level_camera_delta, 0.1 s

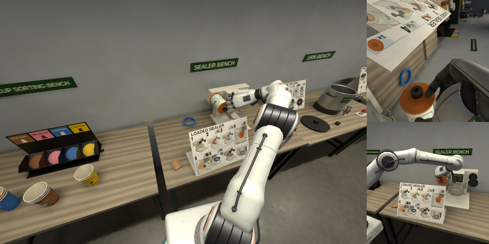R 338 546 785, -19 63 75, -94 10 -33, 31, tips 21 26 176, 23 96 177, 9 62 105, -14 57 94, -30 55 84. Base. Camera 829, 0 67 74, 100 0 0

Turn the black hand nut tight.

R476511491506500478505t500500500i499510501m500500500r500500499l500500500 B500500500
